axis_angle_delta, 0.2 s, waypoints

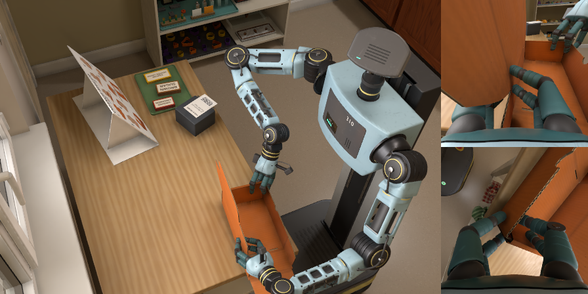R 355 -52 51, 34 28 -90, 73 52 44, 12, tips 20 -20 129, 19 8 124, -19 27 131, -19 -19 129. L 510 130 85, 8 -97 -24, -100 -7 -6, 0, tips 19 -1 127, 19 -13 130, -19 -10 132, -19 2 128. Base. Camera 899 776 1477, -27 -57 -77, -91 41 1

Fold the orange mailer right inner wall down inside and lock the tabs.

right position: 0.7 0.4 -0.3; rotation: -0.67 0.74 -0.03 12.7; gripper: 3.8; thumb: -0.1 -1.0 0.2; index: 0.0 1.8 0.5; middle: 0.0 0.5 0.0; ring: 0.0 -1.1 0.2
left position: 0.0 0.1 -1.0; rotation: 0.75 0.65 -0.09 1.2; thumb: -0.1 -1.3 -0.9; index: 0.0 3.1 -1.9; middle: 0.0 3.5 -2.4; ring: 0.0 -2.4 -1.6
base: 0.0 0.0 0.0
